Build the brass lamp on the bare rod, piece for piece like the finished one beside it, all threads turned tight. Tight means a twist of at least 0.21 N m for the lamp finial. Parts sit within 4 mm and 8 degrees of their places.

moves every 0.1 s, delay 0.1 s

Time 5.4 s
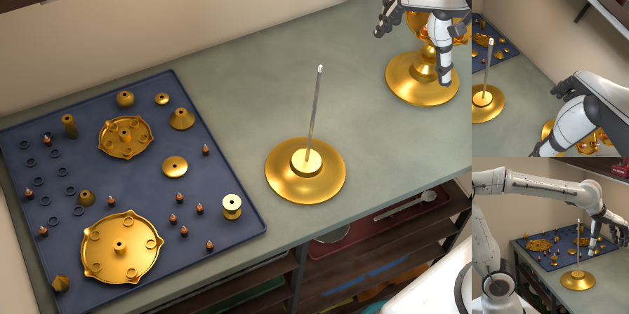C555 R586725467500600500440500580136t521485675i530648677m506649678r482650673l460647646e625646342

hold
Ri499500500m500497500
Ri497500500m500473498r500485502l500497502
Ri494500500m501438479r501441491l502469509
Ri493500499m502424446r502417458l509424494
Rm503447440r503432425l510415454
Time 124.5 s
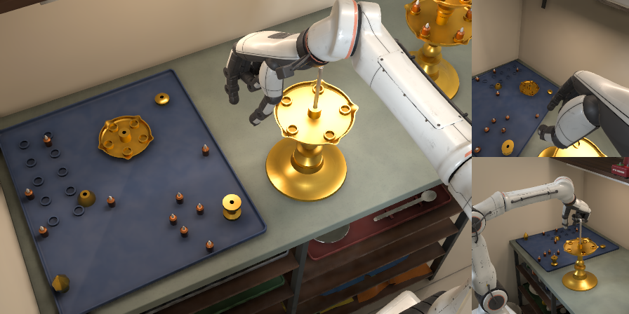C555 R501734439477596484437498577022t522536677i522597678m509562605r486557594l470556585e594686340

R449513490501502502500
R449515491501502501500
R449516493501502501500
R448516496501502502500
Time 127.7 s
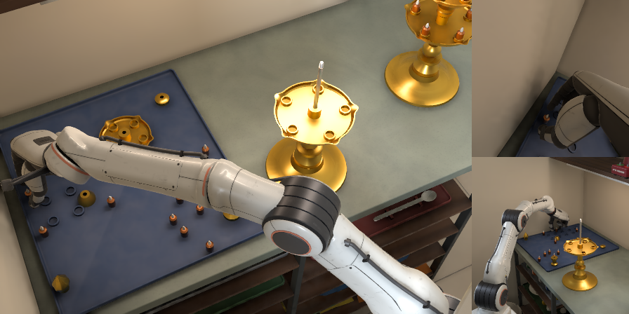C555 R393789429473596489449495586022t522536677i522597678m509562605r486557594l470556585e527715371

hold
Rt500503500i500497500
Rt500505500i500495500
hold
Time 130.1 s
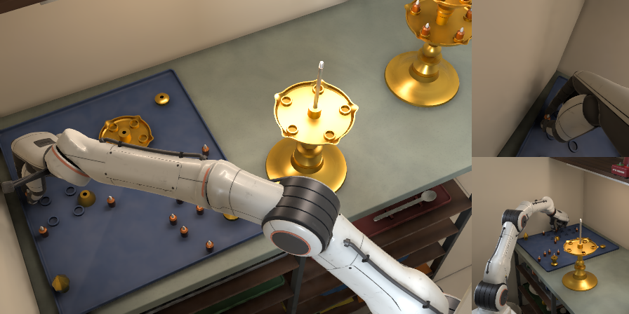C555 R393789429473596489449495586001t521549676i523581678m509562592r486558582l470558574e527715371

R502498500
Ri502487496m500501498r500502498l500501499
hold
hold
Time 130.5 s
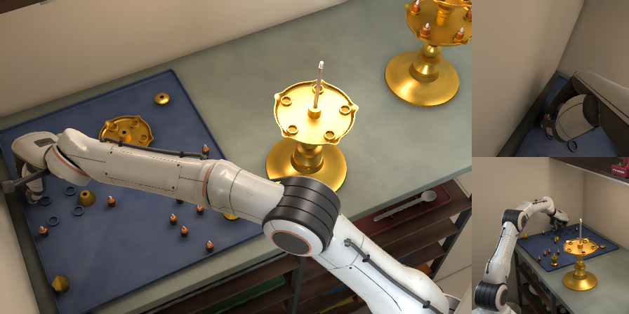C555 R393789429472596489449495586002t521549676i523581678m509564590r486560580l469559572e527715371

R502487500
R504476501
R509470502
R517472504500498500500
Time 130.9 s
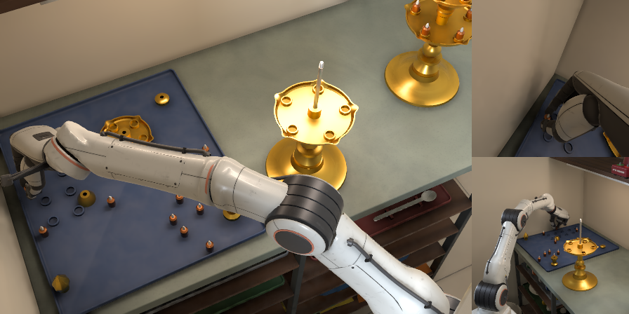C555 R395781430472595489449495586002t521549676i523581678m509564589r486560580l469559572e529713371

R528474507500497500500
R538477510500496500500
R544478512500495500500
R546478513500495500500
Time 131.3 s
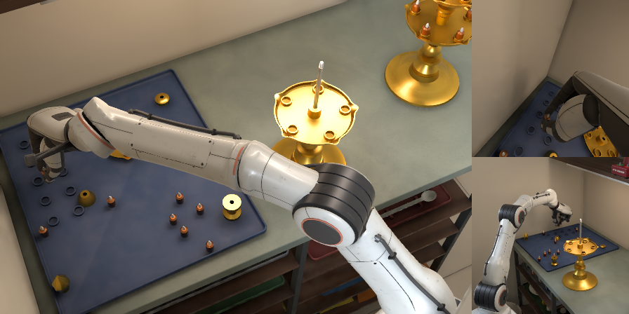C555 R412770434472595488443494582002t521549676i523581678m509564589r486560580l469559572e542702370

R547477513500495499500
R548477513499495499500
R548476513499495499500
R547477512500495499500
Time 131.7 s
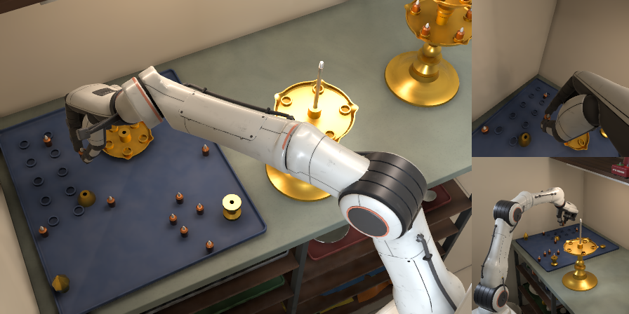C555 R433760440473595486437494578002t521549676i523581678m509564589r486560580l469559572e558694368

R547477512500495499500
R548477513499495499500
R548478513499495499500
R548479513499495499500
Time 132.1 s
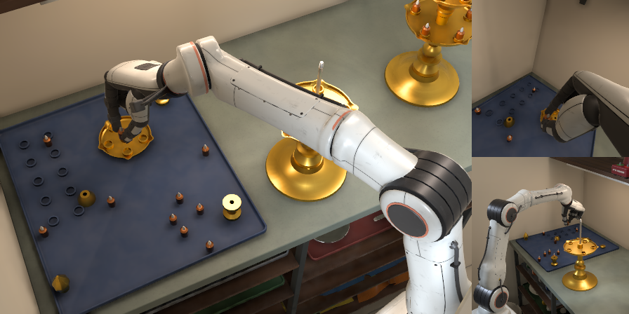C555 R451752445474595484433494574002t521549676i523581678m509564589r486560580l469559572e570689364

R549480513499495499500
R549482513500494499500
R549483513500494499500
R549484514499495499500
